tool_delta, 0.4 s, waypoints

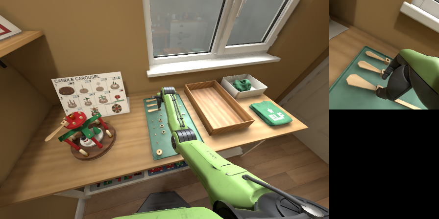R -45 580 583, -16 99 -3, -18 0 98, 13, tips 15 27 125, 15 67 126, 6 43 74, -10 40 66. Base. Camera 642, 0 73 68, 100 0 0

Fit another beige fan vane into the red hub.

R492502536500498499499t501500500i500501500m500500500r500500500 B500500500
